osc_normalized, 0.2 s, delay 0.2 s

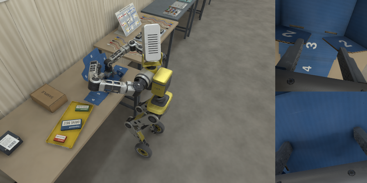R 449 12 15, 1 0 -100, -6 100 0, 110. L 435 168 96, -13 -1 -99, -99 -5 13, 61. Base. Camera -373 1042 1199, 31 -62 -72, -88 -47 3

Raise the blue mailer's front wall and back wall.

[0.000, 0.000, 0.000, 0.000, 0.000, 0.000, -1.00, 0.022, 0.001, -0.029, 0.007, -0.073, 0.007, 0.28, 0.000, 0.000, 0.000]
